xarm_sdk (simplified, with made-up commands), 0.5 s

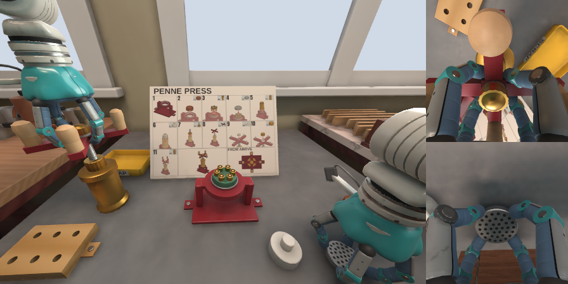R 291 -227 21, 0 -1 -100, -70 -71 1, 43, tips 0 -28 122, 28 0 122, 0 29 122, -29 0 122. L 423 257 181, 0 -1 -100, 22 97 -1, 29, tips 0 19 122, 23 0 122, 0 -23 122, -19 0 122. Base. Head 0 28. Camera 168 0 307, 88 0 -47, 0 -100 0
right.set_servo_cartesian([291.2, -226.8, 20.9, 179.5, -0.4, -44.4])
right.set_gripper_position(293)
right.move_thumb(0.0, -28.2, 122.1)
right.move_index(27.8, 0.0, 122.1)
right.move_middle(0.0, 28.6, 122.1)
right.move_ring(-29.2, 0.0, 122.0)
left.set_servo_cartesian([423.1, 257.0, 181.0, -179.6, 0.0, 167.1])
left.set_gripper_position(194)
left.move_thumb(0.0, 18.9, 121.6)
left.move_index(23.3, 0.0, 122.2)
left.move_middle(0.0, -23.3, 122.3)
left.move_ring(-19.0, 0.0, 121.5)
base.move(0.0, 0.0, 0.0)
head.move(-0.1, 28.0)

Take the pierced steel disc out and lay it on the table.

right.set_servo_cartesian([290.8, -227.1, 16.2, 179.6, -0.4, -44.4])
right.set_gripper_position(193)
right.move_thumb(0.0, 5.6, 101.1)
right.move_index(-17.2, 0.0, 87.1)
right.move_middle(0.0, -17.3, 87.1)
right.move_ring(15.8, 0.0, 88.0)
left.set_servo_cartesian([422.8, 256.8, 183.5, -179.6, 0.0, 167.1])
left.set_gripper_position(94)
left.move_thumb(2.0, -8.1, 103.7)
left.move_index(-23.7, -5.0, 72.2)
left.move_middle(5.0, 23.8, 70.7)
left.move_ring(18.0, -8.0, 92.5)
